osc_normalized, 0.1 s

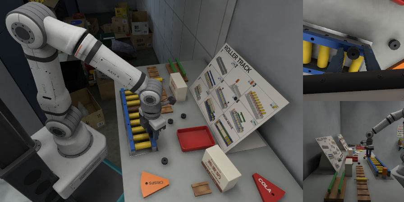R 223 -331 64, 0 0 -100, -35 -94 0, 38. Base. Camera -152 -588 683, 60 41 -69, 56 -83 -1

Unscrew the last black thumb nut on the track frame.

[0.000, 0.000, 0.000, 0.000, 0.000, 0.000, 0.75, 0.000, 0.000, 0.000]
